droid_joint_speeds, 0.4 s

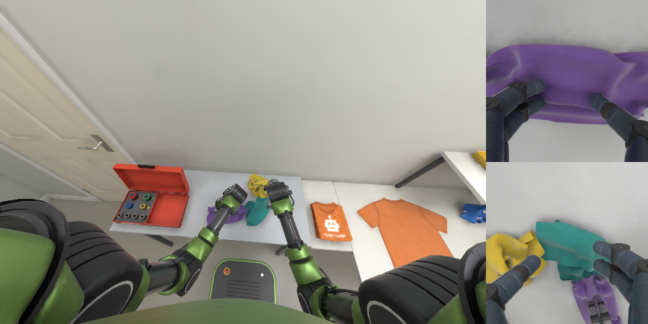R joints -20 -7 111 -16 -68 -155, 463 -109 132, -1 0 -100, -100 5 1, 60, tips 0 -39 145, 12 37 147, -12 38 147. L joints -25 0 87 -33 -109 -59, 407 127 31, 0 -1 -100, -18 98 -1, 49, tips 0 34 146, 12 -33 146, -12 -32 147. Torso joints 744. Base. Camera 106 6 941, 59 5 -81, 8 -100 0

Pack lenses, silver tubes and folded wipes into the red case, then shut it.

[0.00, 0.00, 0.00, 0.00, 0.00, 0.00, 0.52, 0.000, 0.000, 0.000, 0.000, 0.000, 0.000, 0.000, 0.000, 0.000, 0.00, 0.02, -0.08, 0.01, 0.05, 0.03, 0.60, 0.000, 0.000, 0.000, 0.000, 0.000, 0.000, 0.000, 0.000, 0.000, 0.000, 0.000, 0.000, 0.000]
